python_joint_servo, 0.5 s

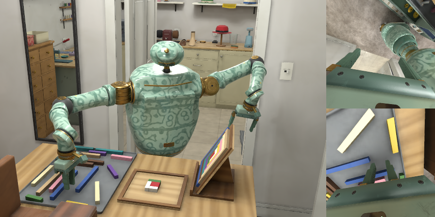R joints 97 72 -90 76 123 -106 -16, 498 -534 66, 0 0 -100, 81 -58 0, 28. L joints 30 112 -27 138 142 -91 47, 259 361 111, -22 -15 -96, -21 -96 19, 110. Torso joints 277. Base. Camera 1736 -571 806, -89 30 -33, 31 95 2
right.servo_j([1.689, 1.249, -1.562, 1.330, 2.149, -1.846, -0.284])
right.gripper.move(0.028)
left.servo_j([0.520, 1.955, -0.480, 2.414, 2.473, -1.588, 0.817])
left.gripper.move(0.110)
torso.move(0.277)
base.move(0.000, 0.000, 0.000)

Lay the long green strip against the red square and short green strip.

right.servo_j([1.626, 1.154, -1.486, 0.807, 2.121, -1.829, -0.691])
left.servo_j([0.519, 1.955, -0.479, 2.413, 2.473, -1.589, 0.817])
